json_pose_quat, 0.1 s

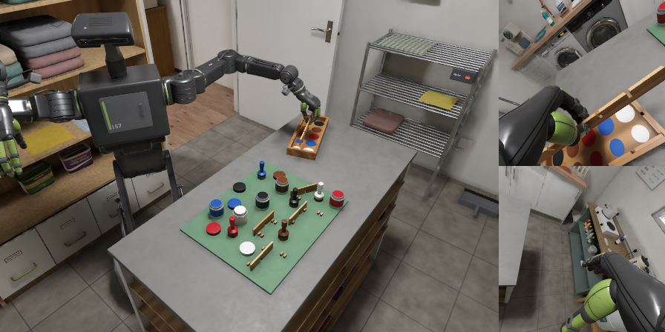R 409 -270 382, 0 0 -100, 100 0 0, 96, tips 15 -12 123, 21 106 124, 4 106 125, -13 107 122, -28 104 102. L 129 743 132, 1 4 -100, -67 -74 -4, 0, tips 16 -39 124, 23 -53 125, 7 -53 125, -10 -43 56, -22 -42 50. Base. Camera 1272 53 908, -74 26 -62, 34 94 0
{"right": {"position": [0.409, -0.270, 0.382], "rotation": [0.001, -0.707, -0.707, 0.001], "gripper": 0.096, "thumb": [0.015, -0.012, 0.123], "index": [0.021, 0.106, 0.124], "middle": [0.004, 0.106, 0.125], "ring": [-0.013, 0.107, 0.122], "little": [-0.028, 0.104, 0.102]}, "left": {"position": [0.129, 0.743, 0.132], "rotation": [0.022, -0.933, 0.359, 0.004], "gripper": 0.000, "thumb": [0.016, -0.039, 0.124], "index": [0.023, -0.053, 0.125], "middle": [0.007, -0.053, 0.125], "ring": [-0.010, -0.043, 0.056], "little": [-0.022, -0.042, 0.050]}, "base": [0.000, 0.000, 0.000]}

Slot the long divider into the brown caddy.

{"left": {"position": [0.091, 0.764, 0.115], "rotation": [0.022, -0.938, 0.347, 0.008], "thumb": [0.021, -0.075, 0.104], "index": [0.019, -0.035, 0.116], "middle": [0.004, -0.034, 0.114]}}
